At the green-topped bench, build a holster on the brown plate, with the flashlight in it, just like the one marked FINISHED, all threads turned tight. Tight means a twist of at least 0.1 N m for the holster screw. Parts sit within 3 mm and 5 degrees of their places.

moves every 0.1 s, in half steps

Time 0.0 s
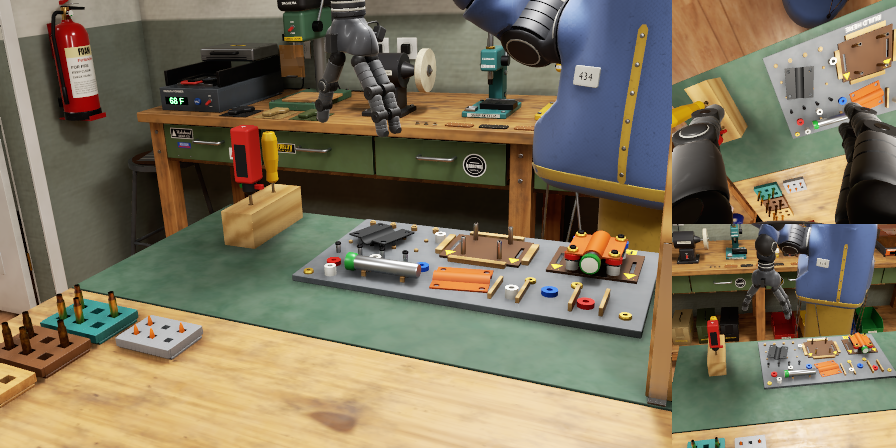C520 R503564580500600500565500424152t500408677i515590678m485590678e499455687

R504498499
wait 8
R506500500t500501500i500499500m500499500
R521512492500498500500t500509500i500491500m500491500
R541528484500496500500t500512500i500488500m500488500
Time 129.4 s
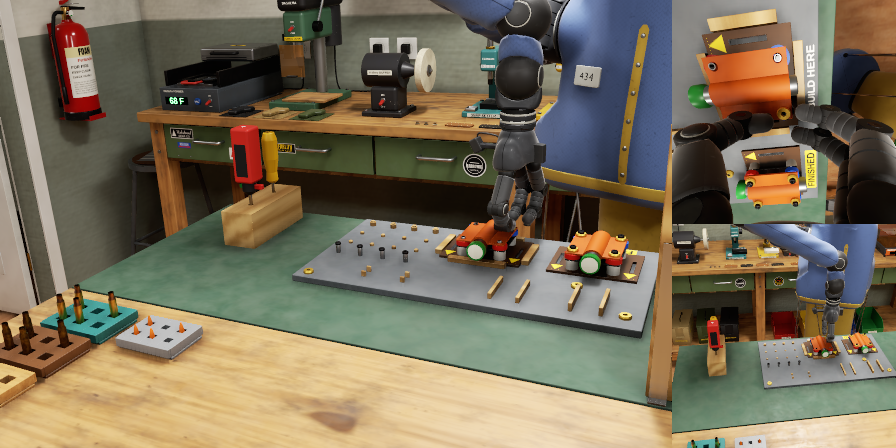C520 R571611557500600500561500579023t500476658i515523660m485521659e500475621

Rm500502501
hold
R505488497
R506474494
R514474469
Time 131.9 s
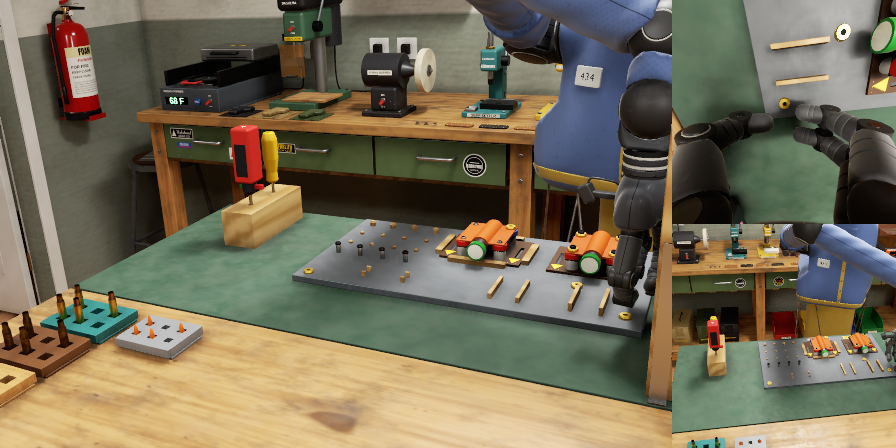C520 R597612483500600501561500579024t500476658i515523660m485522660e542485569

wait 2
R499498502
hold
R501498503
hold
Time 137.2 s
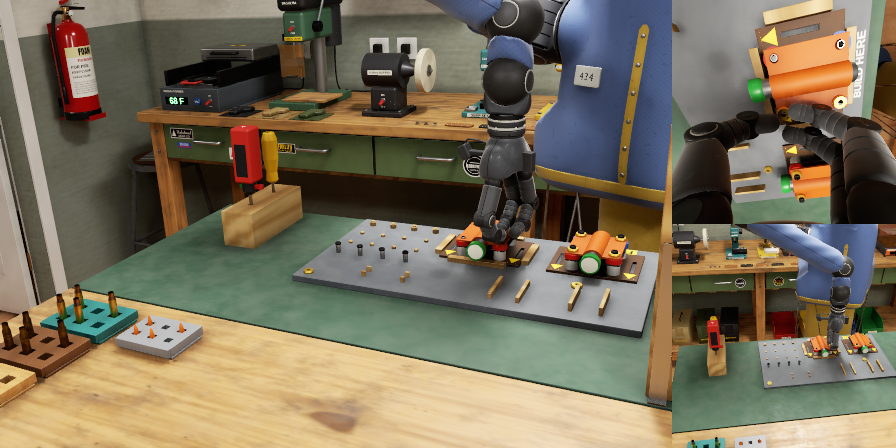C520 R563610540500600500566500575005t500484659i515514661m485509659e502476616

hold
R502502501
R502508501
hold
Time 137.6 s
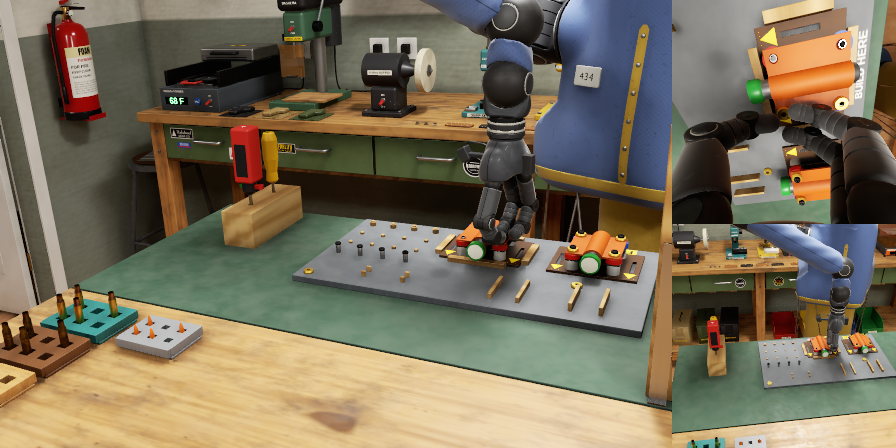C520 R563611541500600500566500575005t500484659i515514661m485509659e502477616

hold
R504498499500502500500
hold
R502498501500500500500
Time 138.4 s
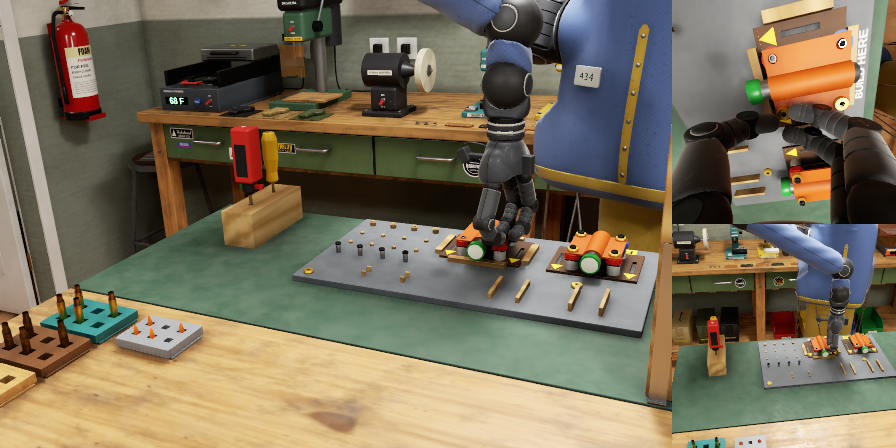C520 R563612541500600500566500575006t500483659i515514661m485509659e502477616

Rt500496500i500504500m500504500
Rt500491500i500509500m500512501
Rt500494500i500507500m500511501
Ri500505499
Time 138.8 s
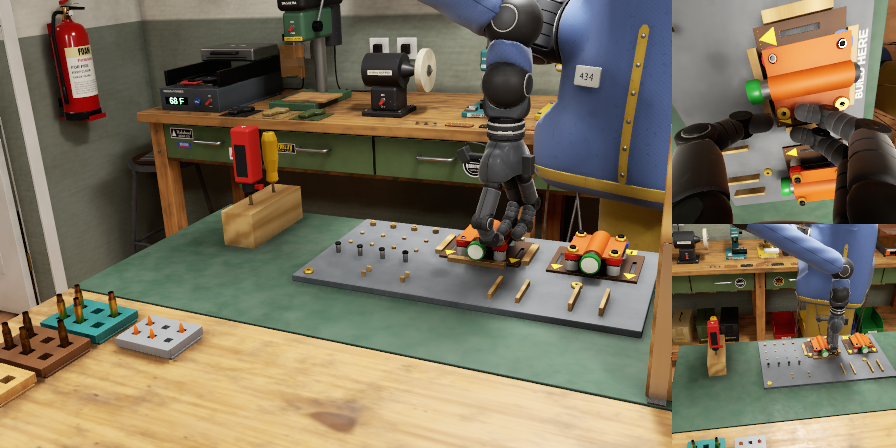C520 R563612541500600500566500575021t500476659i515521661m485518660e502477616

Ri500501499m500504500
hold
R503496499
R496482499
R485470501
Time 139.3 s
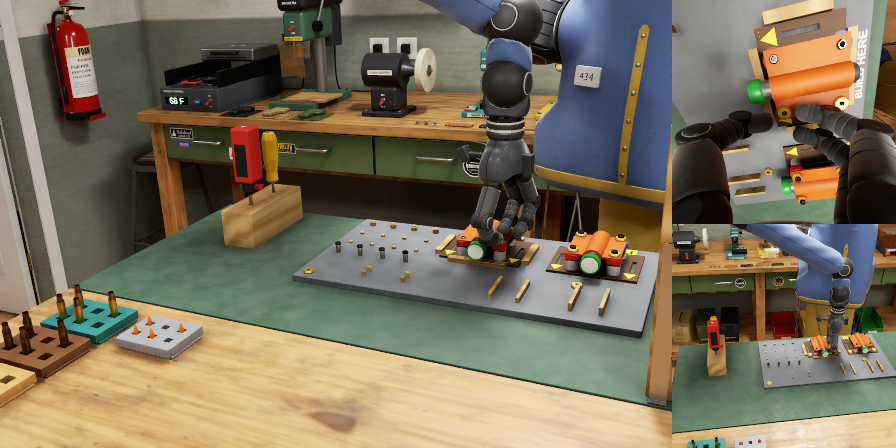C520 R562610540500600500566500575025t500475659i515523660m485522660e502476617

R451478503
R415492502e474502548
R399498501e473504552
R397498501e473506550
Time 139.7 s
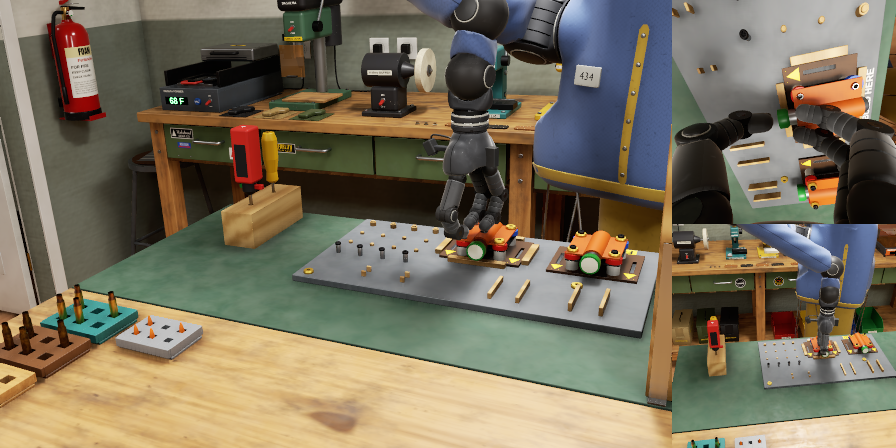C520 R546608541501600500566500575025t500476659i515523660m485522660e497475627

R397498501e475508547
R397496501e478508541
R396496503e482510538
R396496503e483510534
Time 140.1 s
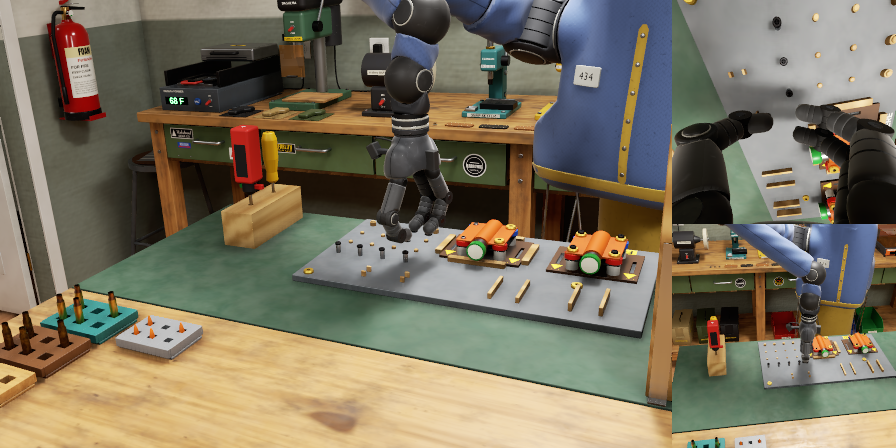C520 R522607541501600500566499575025t500476659i515523660m485522660e493477637

R398498503e485510527
R396498503e486510523
R397498501e490510518
R399498501
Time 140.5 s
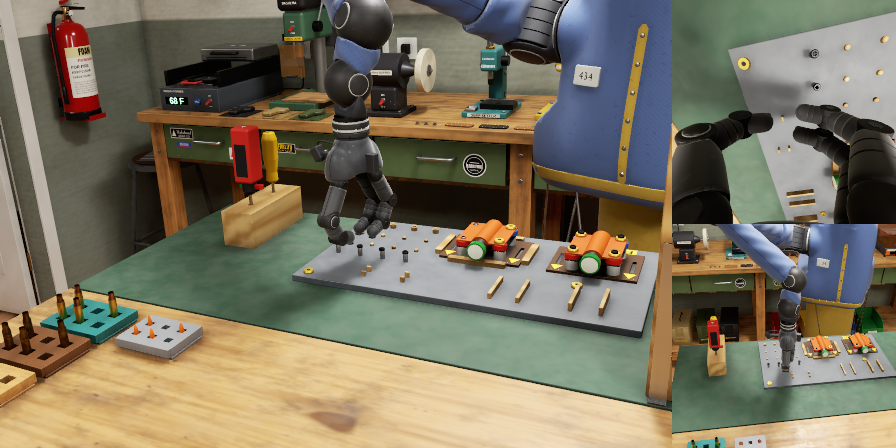C520 R499608542501600500566499575025t500476659i515523660m485522660e490478642

R405500501
R417506503
R445516501e483534501
R470522501e479548502
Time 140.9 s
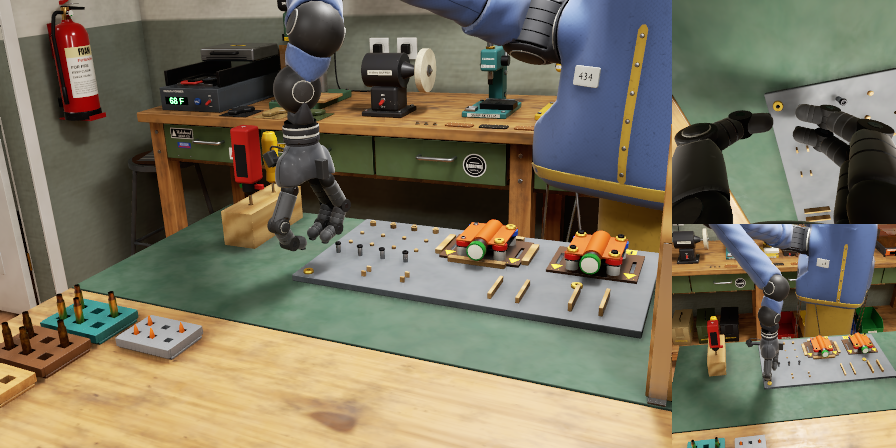C520 R481610542501600500566499575025t500476659i515523660m485522660e487483644

R489516501e485536500
hold
hold
hold
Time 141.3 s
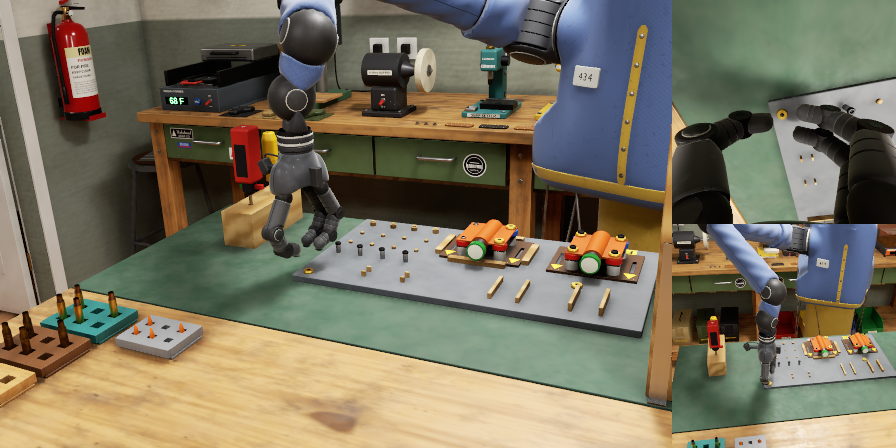C520 R479612542500600500566500575025t500476659i515523660m485522660e486487645

R501510498
R499524496
R501530498
R503528499
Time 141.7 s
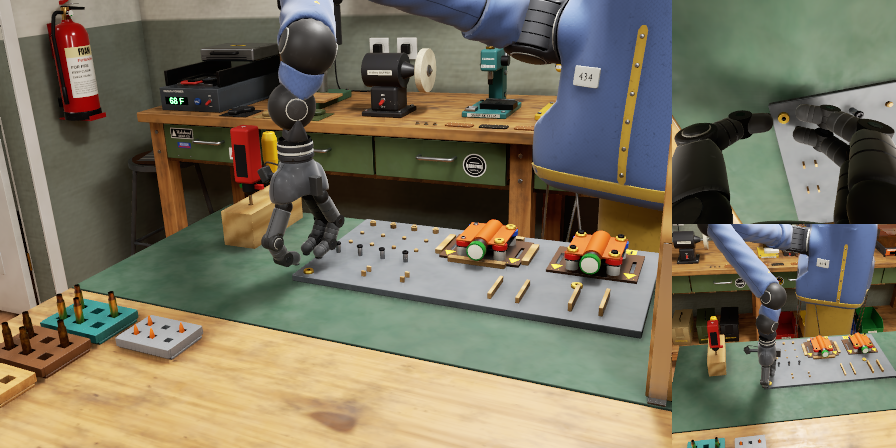C520 R478616542500600500566500575025t500476659i515523660m485522660e485489643

R504522499
R504514499
hold
hold
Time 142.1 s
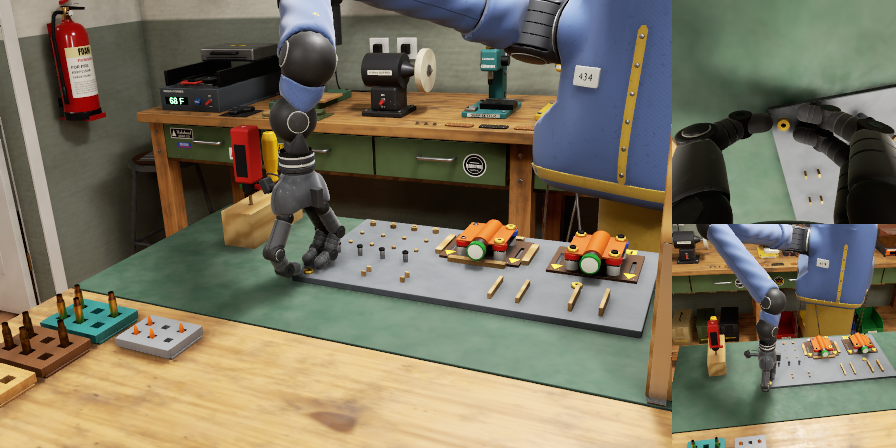C520 R478621542500600500566500575025t500476659i515523660m485522660e484492643

hold
R504482501
R504466501
R503456499
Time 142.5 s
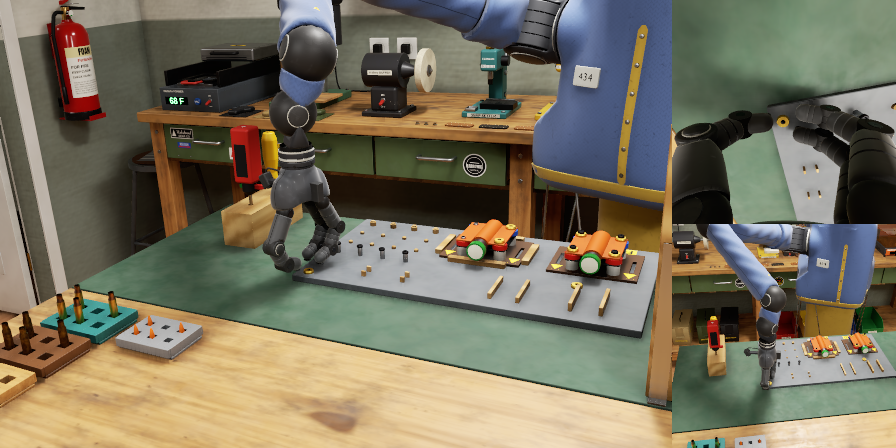C520 R479617542500600500566500575025t500476659i515523660m485522660e484490644

R503458499
R502474501
hold
hold
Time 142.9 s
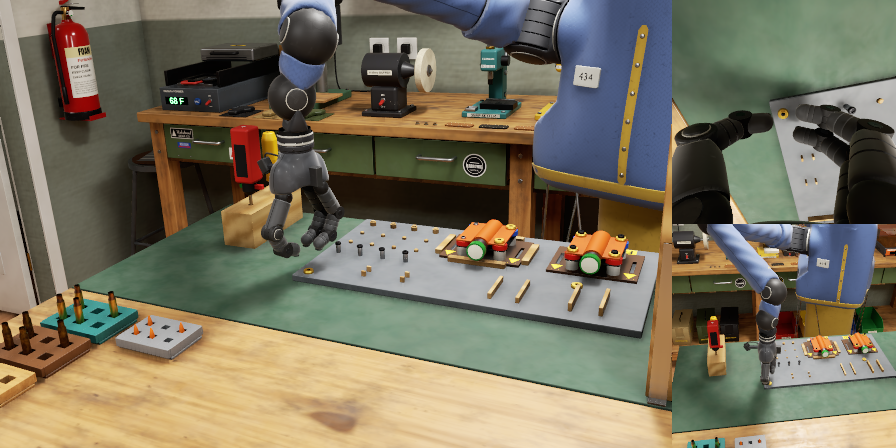C520 R478612542500600500566500575025t500476659i515523660m485522660e485487645

hold
hold
R503496499
hold
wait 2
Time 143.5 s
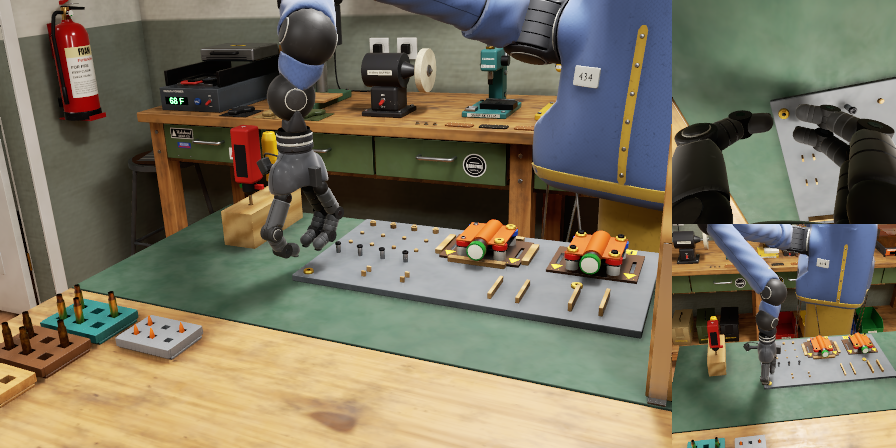C520 R478612542500600500566500575025t500476659i515523660m485522660e485487644

R504510501501498503500
R504522501e498512487
R502530501e495518488
R502530501e494520492
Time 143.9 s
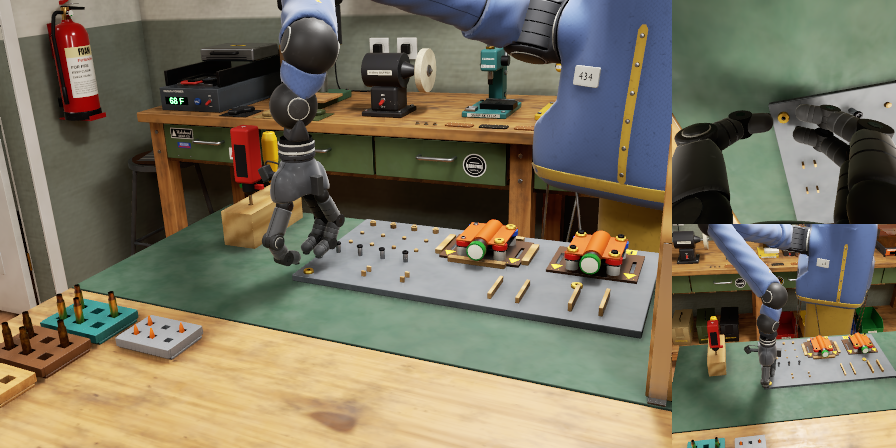C520 R478616542499600501566500575025t500476659i515523660m485522660e485489643

R502524501
R503514499
R504504499
hold
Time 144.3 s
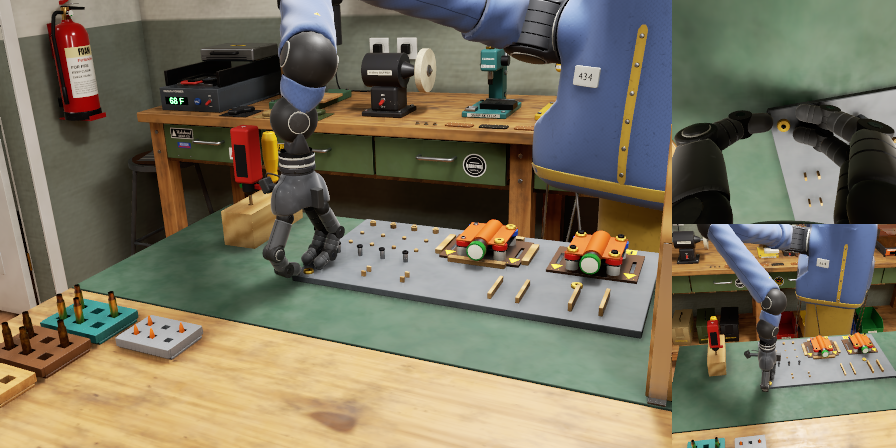C520 R478621542499600501566500575025t500476659i515523660m485522660e484491642

hold
hold
Rt500506499i500496500m500496500
Rt500507499i500495500m500495500
Ri500495500
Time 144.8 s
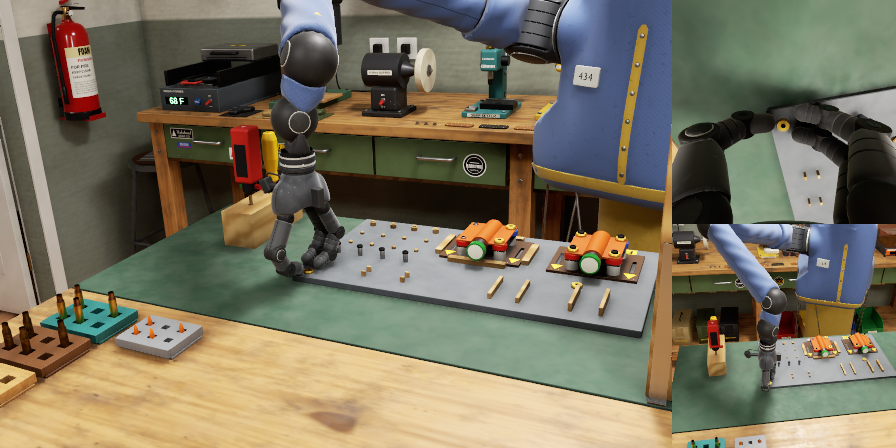C520 R478621542499600501566500575018t500480658i515520660m485520660e484491642

Rt500503500i500495500m500495500
Rt500502500i500495500m500495500
Rt500502500i500495500m500495500
Rt500503500i500495500m500495500
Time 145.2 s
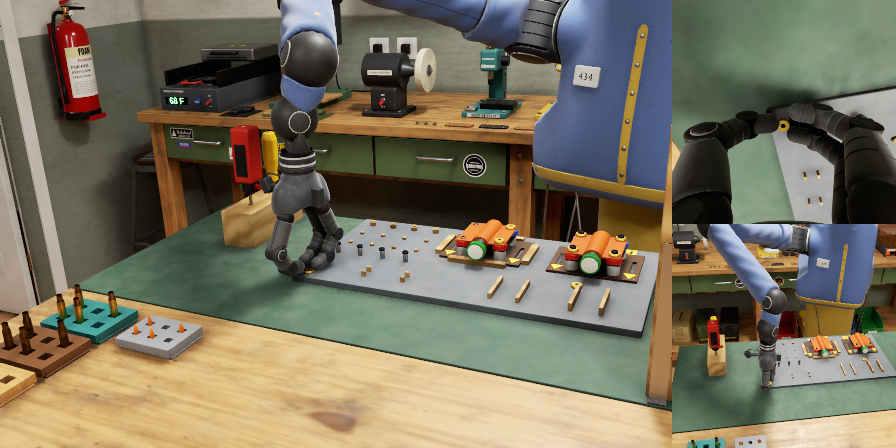C520 R478620542499600501566500575009t500483659i515514660m485514660e484491642

Rt500499500i500495500m500499500
Ri500495500
Rt500501499i500500499m500499499
Rt500503499i500500499m500497499
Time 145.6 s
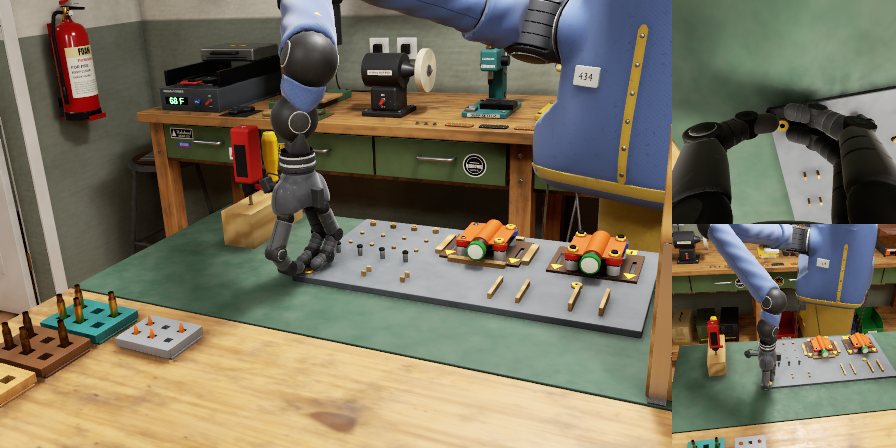C520 R478621542499600501566500575006t500483659i515510660m485514660e484491642

Rt500504499i500500499
R502494501
R504480499
R513464500500498500500m500496498
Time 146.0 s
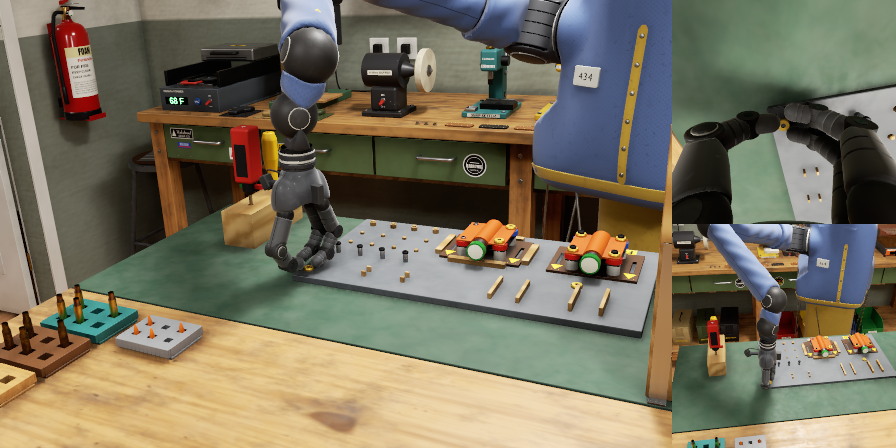C520 R479618542499600500566500575006t500484659i515510659m485514661e485490643

R539452504500492500500
R567450509500486500500
R589462511500482500500
R602478509501480498500e511478497
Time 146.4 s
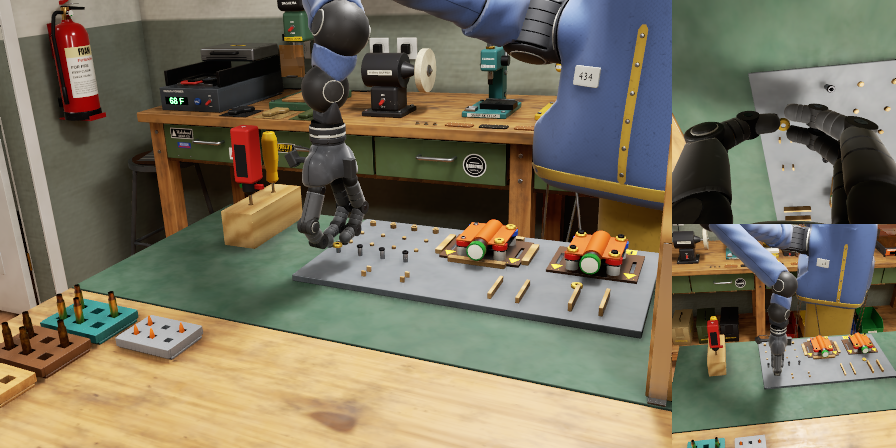C520 R494609544499600500557501582006t500484659i515509659m485514661e486484645

R606490511501478498500
R606494511501476498500
R608498511501476498500
R608498511501476498500e512490476
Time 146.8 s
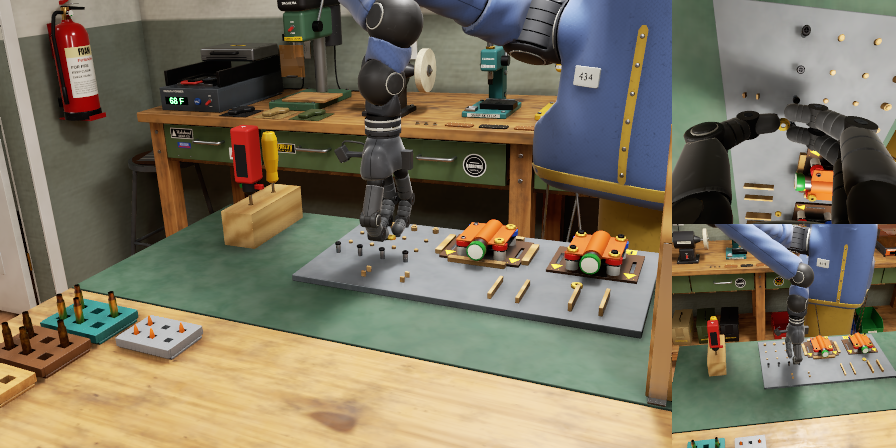C520 R517609546499600500541501591006t500484659i515509659m485514661e489480643

R608498511501476498500e515486473
R606498511501478498500
R598498510501482498500
R585498508501486498500
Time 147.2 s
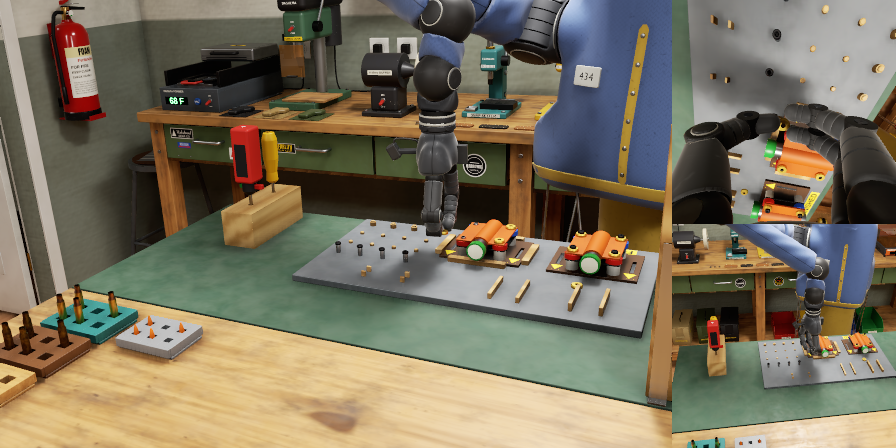C520 R539609549499600500526500596006t500484659i515509659m485514661e493477637

R563502505501492498500
R541504503501496498500
R520504502
hold
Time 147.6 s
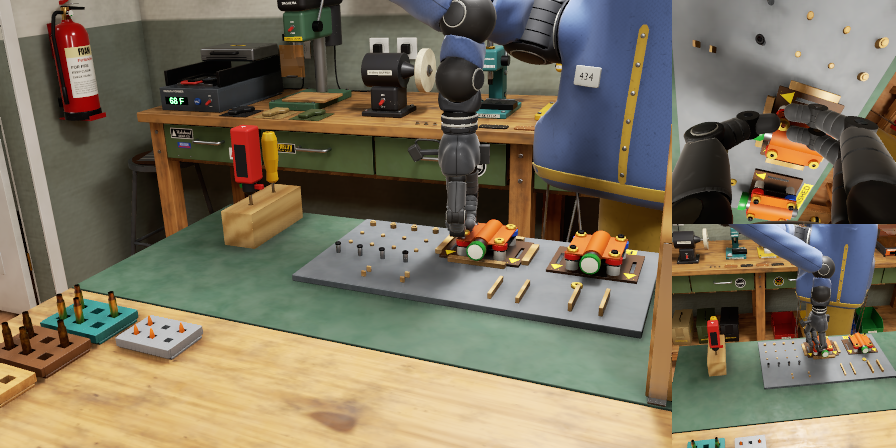C520 R546610549500600500524500597006t500484659i515509659m485514661e494477633

hold
hold
R502504501500498500500
R500510500502498501500
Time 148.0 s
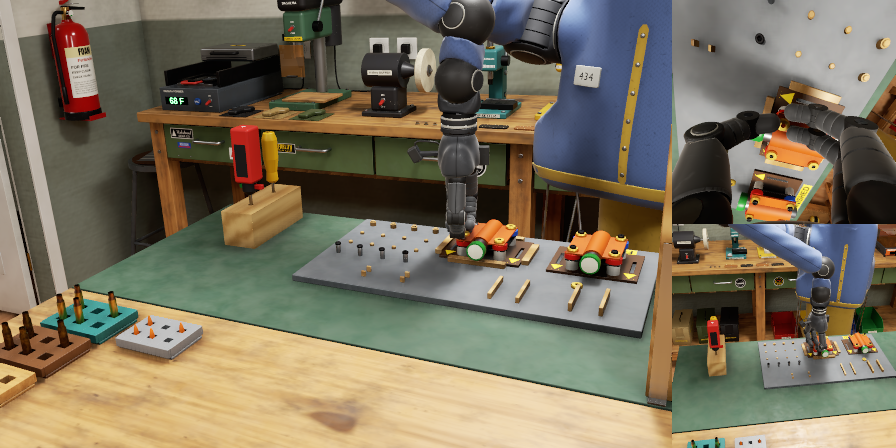C520 R546611550500600500523500597006t500484659i515509659m485514661e494478633

R500508500
R502502501
hold
hold
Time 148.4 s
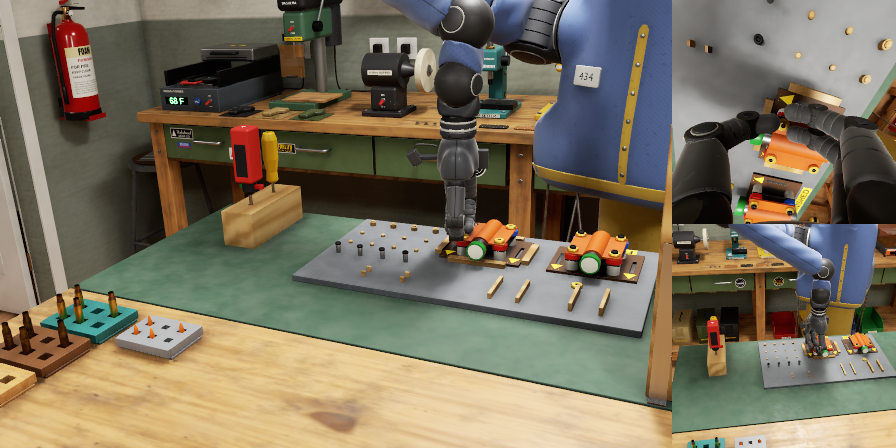C520 R545612550500600501523499597006t500484659i515509659m485514661e493478632

hold
hold
hold
hold
hold
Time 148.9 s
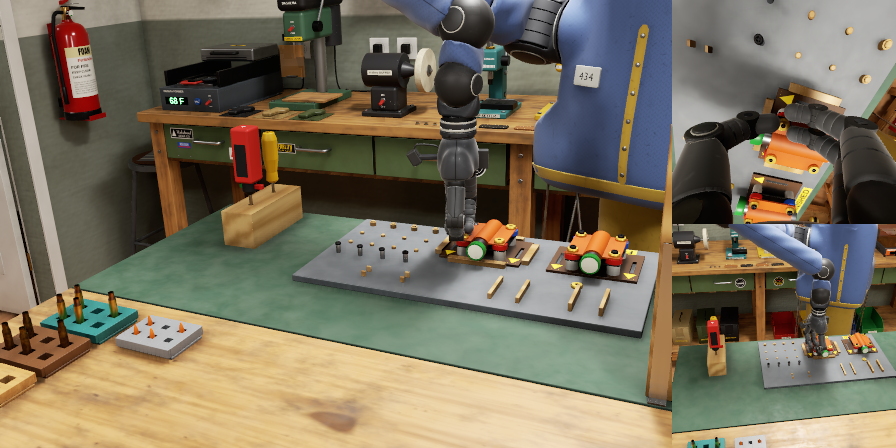C520 R545612550500600501523499597006t500484659i515509659m485514661e494478632

hold
Rt500502499m500495497
hold
hold
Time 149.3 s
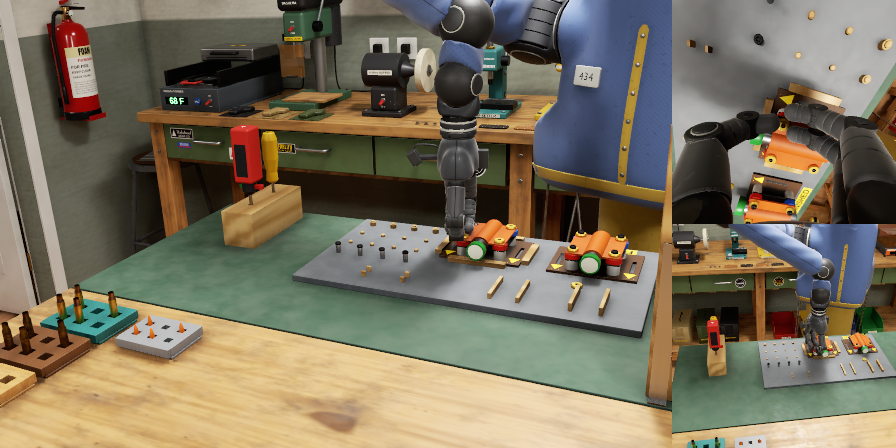C520 R545612550500600501523499597006t500484659i515509659m485514661e494478632

hold
Rt500501499m500497498
Rt500501500m500499500
Rt500499500i500501500m500501500
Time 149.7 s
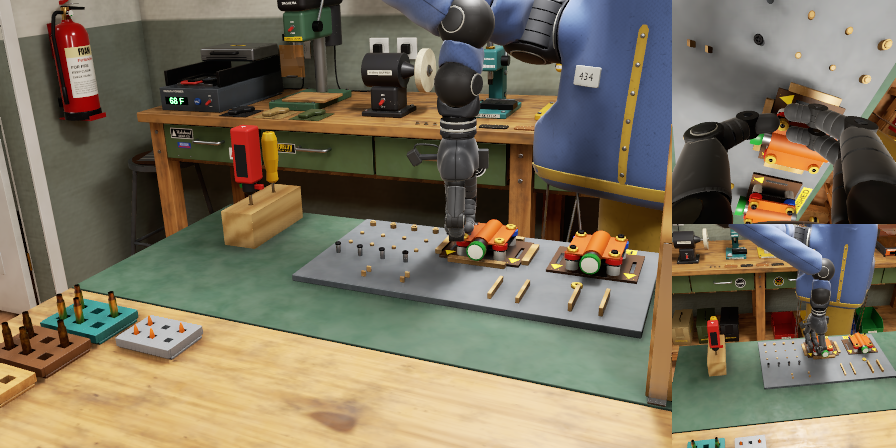C520 R545612550500600501523499597006t500483659i515509659m485514661e494478632

Rt500497500i500503500m500503500
Rt500496500i500505500m500505500
Rt500492500i500512501m500509500
Rt500495500m500507500
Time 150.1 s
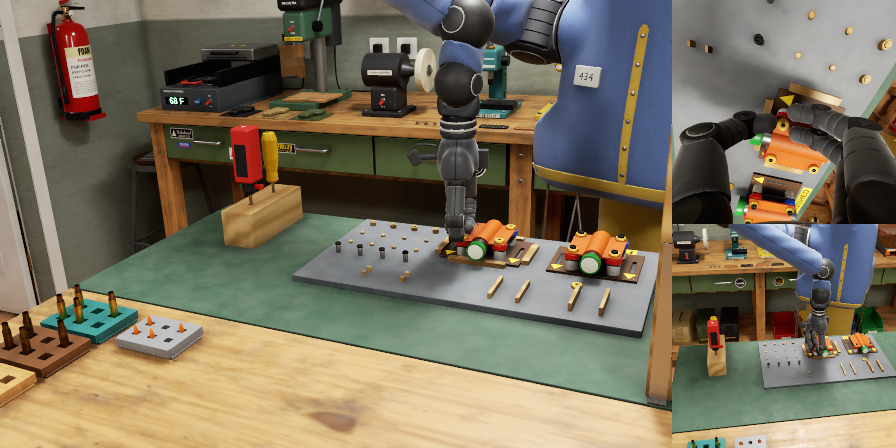C520 R545612550500600501523499597012t500480659i515513659m485517661e494478632

Rt500497499
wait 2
Rm500500499
hold
R505492497
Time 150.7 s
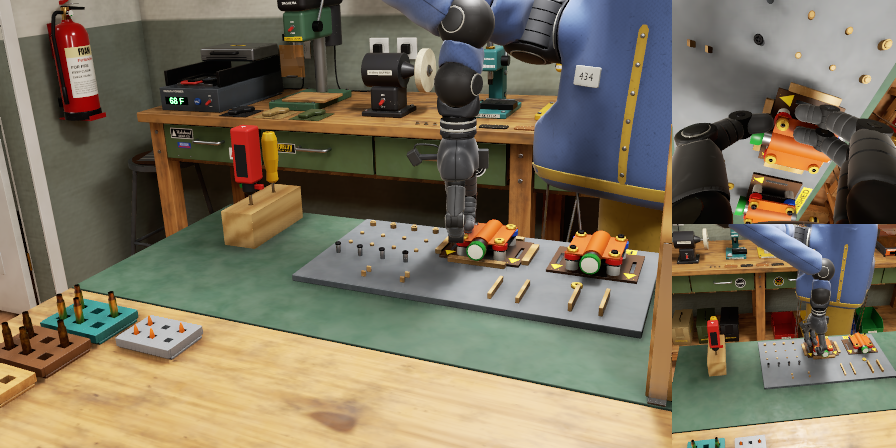C520 R545612550500600501523499597024t500476658i515522660m485523660e494478632

R511478493500496500500e509484499
R523472480502486501500
R550482455504466499500
R569494436506446500500
